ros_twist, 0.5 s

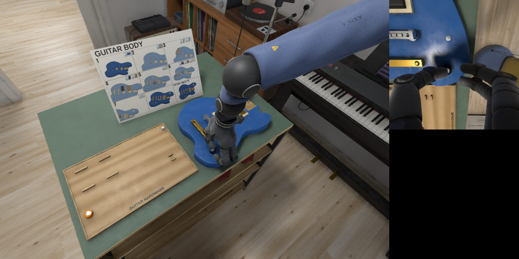R 607 -176 68, 1 0 -100, -100 -9 -1, 24, tips 0 -25 163, 15 21 160, -15 21 160. Base. Camera 328 86 699, 51 -30 -81, -44 -90 5

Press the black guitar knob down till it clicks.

twist: {linear: {x: 0.036, y: 0.005, z: -0.003}, angular: {x: 0.00, y: 0.00, z: 0.00}}
gripper: {position: 0.024}
thumb: {thumb_x: 0.000, thumb_y: 0.016, thumb_z: -0.014}
index: {index_x: 0.000, index_y: 0.000, index_z: 0.000}
middle: {middle_x: 0.000, middle_y: 0.000, middle_z: 0.000}
cmd_vel: {linear: {x: 0.000, y: 0.000}, angular: {z: 0.000}}
